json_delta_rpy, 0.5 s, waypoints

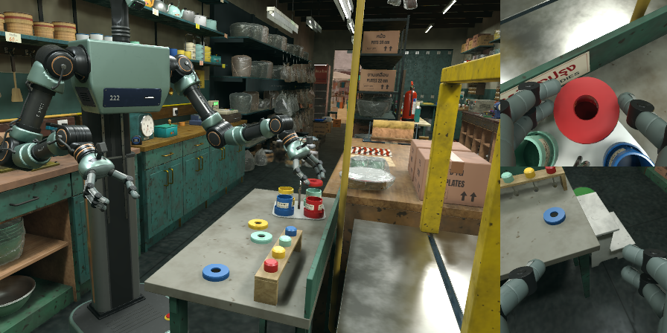R 522 -271 165, 81 12 -58, 14 -99 0, 74, tips 0 -46 146, 12 45 146, -12 45 147. L 688 367 141, 67 2 -74, -8 -99 -10, 58, tips 0 42 146, 12 -30 147, -12 -36 147. Base. Camera 1362 -679 461, -67 71 -23, 72 69 3

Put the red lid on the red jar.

{"right": {"position": {"x": -0.2, "y": 0.3, "z": 0.8}, "thumb": {"thumb_x": 0.0, "thumb_y": -0.8, "thumb_z": 0.0}, "index": {"index_x": 0.0, "index_y": 0.3, "index_z": 0.0}}, "left": {"position": {"x": 4.3, "y": 1.3, "z": -24.0}, "rotation": {"roll": 0.1, "pitch": -0.3, "yaw": -0.1}, "grip": 0.34, "thumb": {"thumb_x": 0.0, "thumb_y": -2.6, "thumb_z": 0.0}, "index": {"index_x": 0.0, "index_y": 0.1, "index_z": -0.1}, "middle": {"middle_x": 0.0, "middle_y": 6.4, "middle_z": -1.1}}, "base": {"forward": 0.1, "left": 0.3, "turn_left": 0.0}}
